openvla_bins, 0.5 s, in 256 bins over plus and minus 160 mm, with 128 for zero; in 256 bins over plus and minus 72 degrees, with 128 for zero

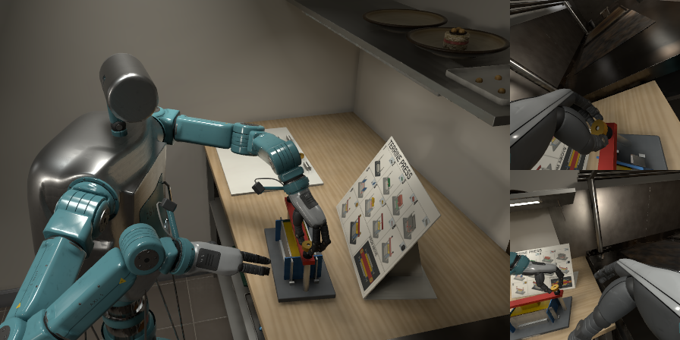R -35 178 945, 29 21 93, 93 18 -33, 96, tips 15 -12 123, 24 105 124, 6 106 125. L 130 183 1147, 0 87 49, -68 -36 64, 24, tips 14 -27 124, 24 -65 126, 6 -67 125. Base. Camera 893, 0 -87 -50

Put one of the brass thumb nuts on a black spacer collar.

128 128 128 128 128 128 255 128 128 128 128 128 128 128 128 128 127 129 129 128 128 128 77 126 142 131 129 118 130 128 121 130 128 128 128
